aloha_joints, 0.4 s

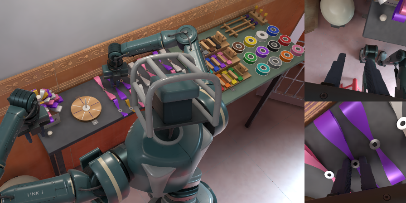R joints 107 27 -120 91 -74 69 -101, 495 -129 792, 0 0 -100, -38 -93 0, 16. L joints 131 73 -109 123 -69 100 -133, 340 305 949, 1 0 -100, -6 -100 0, 35. Torso joints 254. Base. Camera -297 422 1943, 42 -44 -79, -61 -78 11
[2.284, 1.272, -1.905, 2.153, -1.211, 1.747, -2.318, 0.32, 1.872, 0.468, -2.093, 1.582, -1.285, 1.203, -1.764, 0.14, 0.254, 0.000, 0.000, 0.000]

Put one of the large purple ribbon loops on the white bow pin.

[2.285, 1.273, -1.905, 2.153, -1.212, 1.747, -2.319, 0.32, 1.926, 0.486, -2.054, 1.588, -1.242, 1.266, -1.778, 0.12, 0.254, 0.000, 0.000, 0.000]
